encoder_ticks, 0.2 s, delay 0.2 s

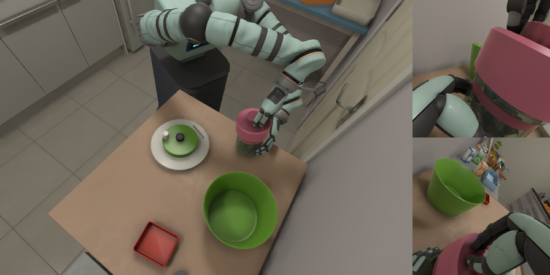R joints 139 29 -116 59 155 -131 172, 620 -115 175, 2 -3 -100, 14 -99 3, 15, tips 13 27 103, 17 52 105, 5 59 106. L joints 79 33 -55 78 105 -32 50, 611 -109 53, -30 -86 -42, -94 35 -4, 81, tips 14 10 103, 18 -88 103, 4 -89 106. Torso joints 143. Base. Camera 811 -493 687, -39 33 -86, 54 84 8
3626,2380,727,2716,3810,557,4009,15,13,27,103,17,52,105,5,59,106,2950,2419,1422,2939,3246,1685,2619,81,14,10,103,18,-88,103,4,-89,106,143,0,0,2048

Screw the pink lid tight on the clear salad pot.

3625,2380,726,2719,3810,558,4010,14,13,25,104,17,53,105,3,54,105,2958,2420,1413,2930,3251,1675,2642,71,20,-16,105,15,-69,105,2,-68,106,143,0,0,2048
